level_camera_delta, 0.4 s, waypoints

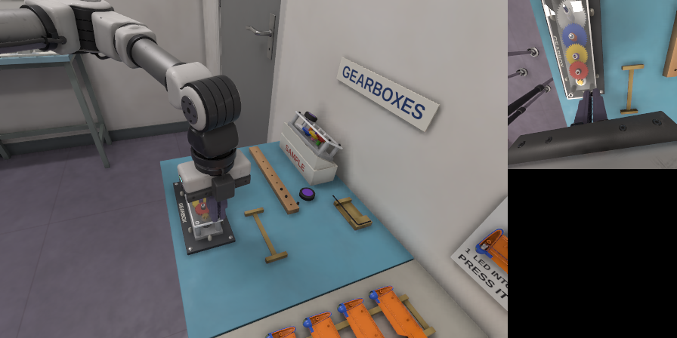R -50 378 329, 0 100 0, 88 0 47, 4. Base. Camera 444, 3 63 78, 100 -5 0

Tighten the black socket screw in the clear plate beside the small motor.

R500500500500565500496
